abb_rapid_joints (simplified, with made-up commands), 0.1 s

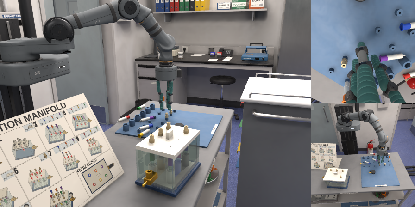R joints -24 -24 67 74 -12 46 35, 505 400 81, 0 0 -100, 2 -100 0, 30. Torso joints 938. Base. Camera 967 -757 509, -39 87 -31, 92 40 -3
MoveAbsJ [-24.2,-23.7,67.1,73.6,-12.0,46.1,34.8], v10, fine, tool0;
g_MoveTo 30.3;
Set_torso [938.2];
Set_base [0.0,0.0,0.0];

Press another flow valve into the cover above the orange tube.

MoveAbsJ [-24.5,-23.8,68.6,72.9,-11.3,44.5,35.4], v150, fine, tool0;
Set_base [0.0,-0.1,0.0];
